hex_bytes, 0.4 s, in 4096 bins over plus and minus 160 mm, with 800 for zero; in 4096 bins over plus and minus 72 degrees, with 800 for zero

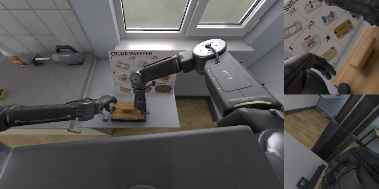R 11 567 209, 10 99 0, 0 0 -100, 18, tips 12 23 104, 20 53 105, 5 54 105, -9 36 47, -18 36 43. L -175 544 211, 0 100 0, -37 0 -93, 38, tips 12 -14 105, 20 -64 105, 5 -65 105, -8 -34 56, -18 -33 50. Base. Head -5 62. Camera 651, 0 88 47, 100 0 0

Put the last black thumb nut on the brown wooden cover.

80080283D800800800F618008008008008008008008008008008008008008008008058007FE800800800869800800800800800800800800800800800800800800800800800800800800
